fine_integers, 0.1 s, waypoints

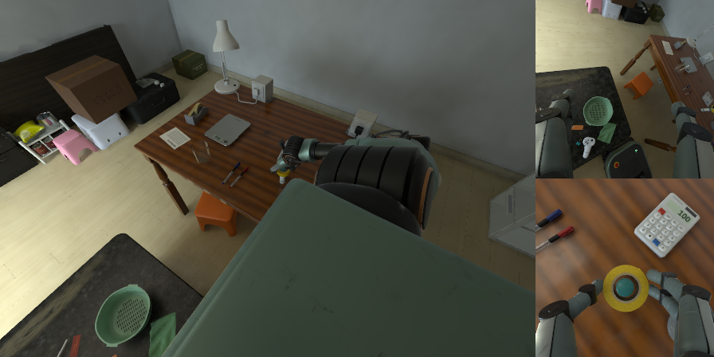R 370 -613 859, 31 -29 -90, -55 -83 8, 57, tips 0 -36 145, 12 38 147, -12 38 147. L 640 257 1092, 45 -54 -71, -38 -84 40, 126, tips 0 75 145, 12 -74 147, -12 -74 147. Camera 93 -63 1598, 33 -50 -80, -84 -54 0
36968,-61333,85930,27691,-8124,5795,5717,0,-3636,14514,1152,3809,14683,-1152,3772,14662,63971,25701,109192,24875,-3473,7614,12610,0,7515,14544,1152,-7410,14652,-1151,-7410,14652

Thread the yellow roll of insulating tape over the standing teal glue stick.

37012,-61337,83544,27707,-8073,5812,4236,0,-3068,14431,1151,3774,14680,-1152,3105,14591,64002,25741,109186,24863,-3473,7629,12610,0,7516,14543,1151,-7410,14652,-1152,-7410,14652
